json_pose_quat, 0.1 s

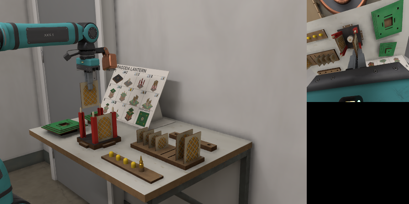R 446 157 236, 0 0 -100, -22 98 0, 3. Camera 22 -1142 502, 48 84 -25, 87 -50 -2
{"arm": {"position": [0.446, 0.157, 0.236], "rotation": [0.001, 0.112, -0.994, -0.002], "gripper": 0.003}}

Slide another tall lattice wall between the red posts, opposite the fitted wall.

{"arm": {"position": [0.446, 0.157, 0.220], "gripper": 0.000}}
